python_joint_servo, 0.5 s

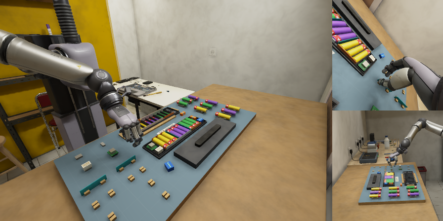R joints 125 45 40 108 -121 -49 88, 561 -181 75, 8 -1 -100, 98 -20 8, 14, tips 13 26 104, 20 53 105, 5 53 105, -8 34 55. Torso joints 748. Base. Camera 848 -435 350, -49 75 -44, 85 53 -4
arm.servo_j([2.190, 0.793, 0.691, 1.891, -2.107, -0.853, 1.536])
arm.gripper.move(0.014)
arm.move_thumb(0.013, 0.026, 0.104)
arm.move_index(0.020, 0.053, 0.105)
arm.move_middle(0.005, 0.053, 0.105)
arm.move_ring(-0.008, 0.034, 0.055)
torso.move(0.748)
base.move(0.000, 0.000, 0.000)

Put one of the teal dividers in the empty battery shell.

arm.servo_j([2.177, 0.895, 0.651, 1.845, -2.143, -0.781, 1.438])
